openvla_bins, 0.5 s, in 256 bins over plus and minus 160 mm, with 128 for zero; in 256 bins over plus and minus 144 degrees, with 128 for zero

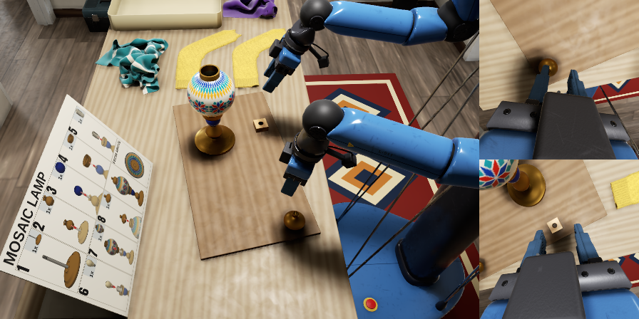R 82 -218 1044, -43 54 72, 9 -77 63, 50. L 118 54 874, -15 57 81, 38 -72 58, 34. Base. Camera 848, 0 -63 -78

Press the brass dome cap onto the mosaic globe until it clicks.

128 128 128 128 128 128 136 147 156 126 127 127 126 99 128 128 128
